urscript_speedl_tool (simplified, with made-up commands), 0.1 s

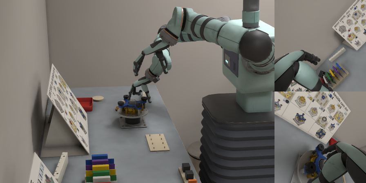R 11 723 1903, 0 100 0, -95 0 33, 59, tips 13 -10 103, 13 88 104, 5 37 62. L 48 455 1462, 0 100 0, 99 0 11, 81, tips 13 10 103, 18 -89 104, 3 -90 105. Base. Camera 859, 0 34 94, 100 0 0

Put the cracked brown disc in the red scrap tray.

right: speedl(in_tool([-0.090, 0.068, -0.013, 0.00, -0.01, -0.55]), a=5)
right: rq_move(68)
right: set_thumb([0.000, 0.000, 0.000])
right: set_index([0.000, 0.000, 0.000])
right: set_middle([0.000, 0.000, 0.000])
left: speedl(in_tool([0.000, 0.000, 0.000, 0.00, 0.00, 0.00]), a=5)
left: rq_move(0)
left: set_thumb([0.000, 0.000, 0.000])
left: set_index([0.000, 0.000, 0.000])
left: set_middle([0.000, 0.000, 0.000])
set_base([0.000, 0.000, 0.00])
